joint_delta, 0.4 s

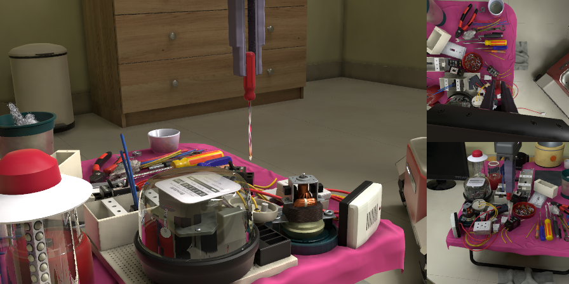R joints -34 86 52 0 42 86, 601 385 201, -1 0 -100, -79 -61 1, 15. Camera 461 1158 307, 24 -93 -27, -97 -24 -3

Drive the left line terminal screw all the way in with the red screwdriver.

R497509485496504055491
